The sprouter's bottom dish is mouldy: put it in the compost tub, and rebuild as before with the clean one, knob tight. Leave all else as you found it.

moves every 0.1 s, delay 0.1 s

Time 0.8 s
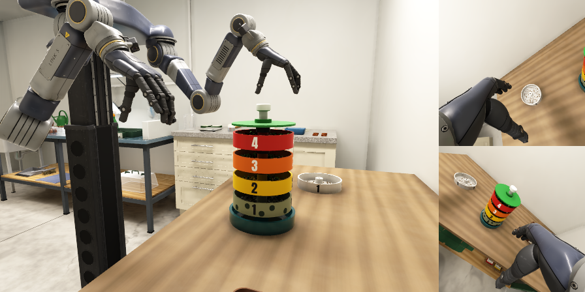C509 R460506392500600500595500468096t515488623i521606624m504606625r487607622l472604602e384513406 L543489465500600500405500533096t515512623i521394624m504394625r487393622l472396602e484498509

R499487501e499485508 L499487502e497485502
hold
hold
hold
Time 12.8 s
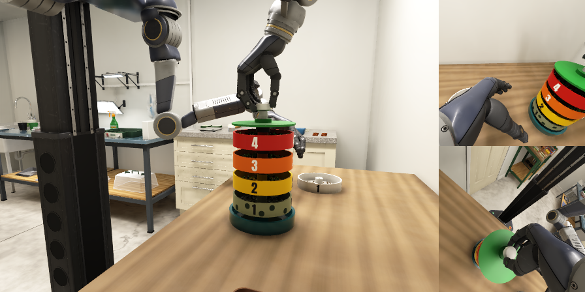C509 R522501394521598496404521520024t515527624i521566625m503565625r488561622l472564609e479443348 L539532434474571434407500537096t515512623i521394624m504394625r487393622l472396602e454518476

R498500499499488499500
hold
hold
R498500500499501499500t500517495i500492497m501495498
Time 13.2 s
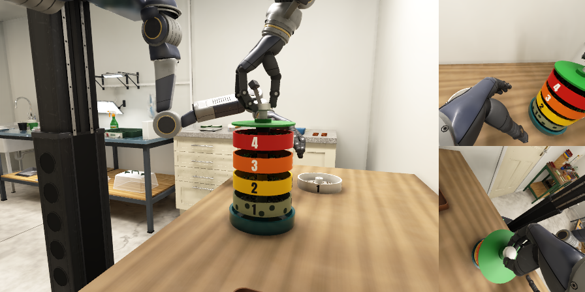C509 R522501394522598501402522497024t515527624i521566625m503565625r488561622l472564609e480442350 L538532434474571434407500537096t515512623i521394624m504394625r487393622l472396602e454517476

R498500500499502499500t500502500i500499500m500499500
R498500500499503499500t500499500i500501500m500501500r500502500l500502500
R498499499500505499500t500498500i500503500m500503500r500503500l500503500
R499500500500514499500t500498499i500504500m500504500r500505500l500505500
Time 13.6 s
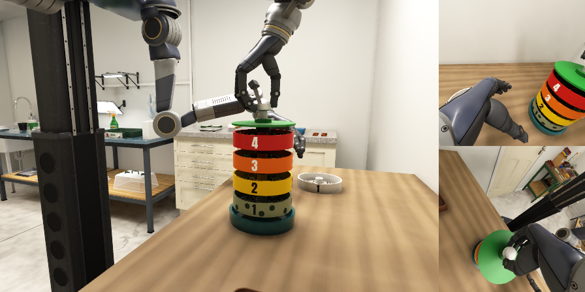C509 R522501394522598500402522500028t516524625i521567625m503566625r488562622l472565609e480442350 L538532434474571434407500537096t515512623i521394624m504394625r487393622l472396602e454517476

R499500501500526499500t500495499i500507500m500507500r500510500l500510500e497503492
R499500501500540499500t500495500i500504501r500510500l500509500
R499499501499551499500t500497500m501504500e489504480
R499499502500556500500t500500501
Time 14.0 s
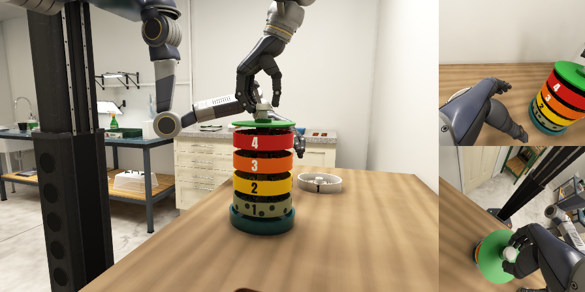C509 R522501394520597489414523545039t515519624i521573625m503573625r488572622l472574609e478444346 L538532434474571434407500537096t515512623i521394624m504394625r487393622l472396602e454518476

R499499502500557500500e482502474
R500499502500557499500i500501500
R501499502500557499500t500501500e481494476
R501499502501557499500
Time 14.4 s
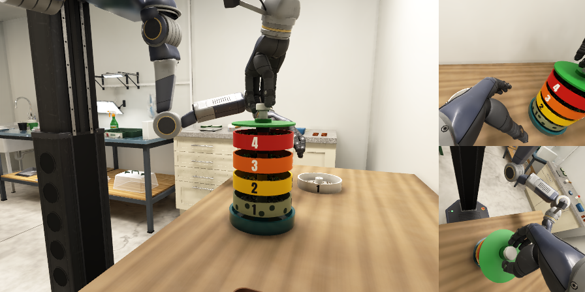C509 R522501395505597477479523595039t515520625i521573626m504573625r488574622l472575609e470445335 L538532434474571434407500537096t515512623i521394624m504394625r487393622l472396602e454518476

R501499501500556499500e483485483
R501500501500553500500
R501500500501551500500e492477495
R501499500501549500500
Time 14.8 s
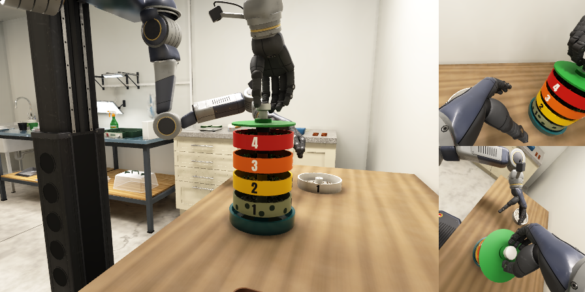C509 R522501395487597481556523580038t515520625i521574626m504573625r488574622l472575609e463438327 L538532433474571434407500537096t515512623i521394624m504394625r487393622l472396602e454519476

R501499500500548500500
R500500500500548500500e505475511
R500500499500549499500e508485512
R500499499500550499500
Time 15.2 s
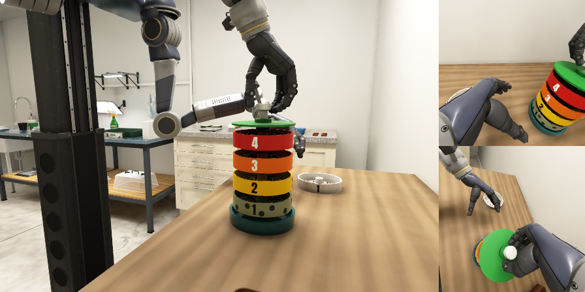C509 R522501395478597494595523521038t515520625i521574626m504573625r488574622l472575609e463427329 L538532433474571434407500537096t515512623i521394624m504394625r487393622l472396602e454518476

R500499499500553500500
R500499498500556500500
R499500498500557499500
R498500498500557499500e519502526
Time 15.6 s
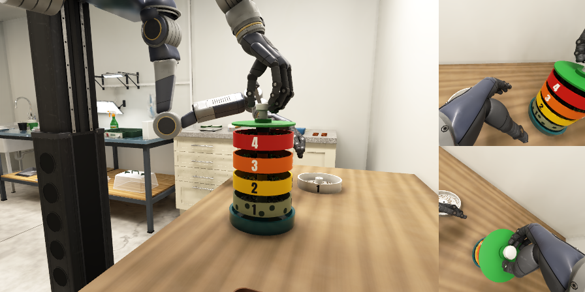C509 R523501395481598512581522445038t515520625i521574626m504573625r488574622l472575609e469425337 L538532434474571434407500537096t515512623i521394624m504394625r487393622l472396602e454518476

R498500498500557500500e518500528
R497499499500557500500e515500526
R496500499500557500500
R497500499500555500500e510509516
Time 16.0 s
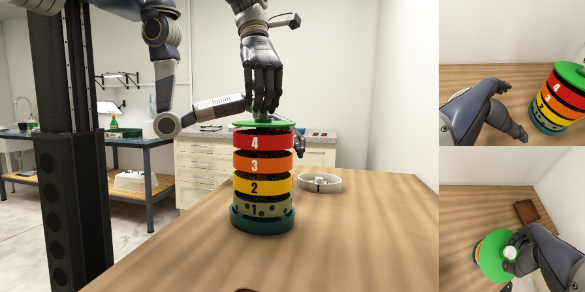C509 R523501395498598522510522403038t515520625i521574626m504573625r488574622l472575609e476425348 L538532434474571434407500537096t515512623i521394624m504394625r487393622l472396602e454518476

R497500499500544500500
R498499500500531499500
R498500500500517499500
hold
